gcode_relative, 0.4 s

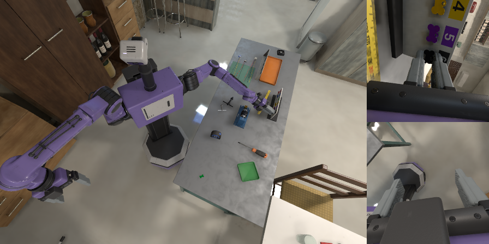R 412 -458 458, 20 8 -98, 9 -99 -7, 94. L 436 723 72, 80 49 -34, 28 18 94, 18. Base. Camera 660 -125 1119, -40 21 -89, 49 87 -1

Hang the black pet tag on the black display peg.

T2 G91 G1 X-0.1 Y0.2 Z0.7 A0.0 B0.0 C0.0 S32.7
